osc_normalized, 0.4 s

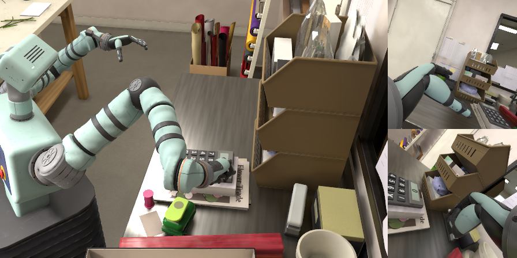R 404 -532 166, 36 2 -93, 93 4 36, 0, tips 18 37 67, 15 40 105, 5 36 63. L 478 86 255, -8 -97 -25, -94 16 -31, 81, tips 13 10 103, 18 -89 104, 3 -89 105. Camera -102 -1097 951, 45 63 -63, 81 -58 0

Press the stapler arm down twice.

[0.589, -0.190, 0.011, 0.008, -0.008, -0.110, 1.00, 0.000, 0.000, 0.000, 0.000, 0.000, 0.000, 0.000, 0.000, 0.000, -0.005, 0.000, 0.002, 0.000, 0.000, 0.000, -1.00, 0.000, 0.000, 0.000, 0.000, 0.000, 0.000, 0.000, 0.000, 0.000]
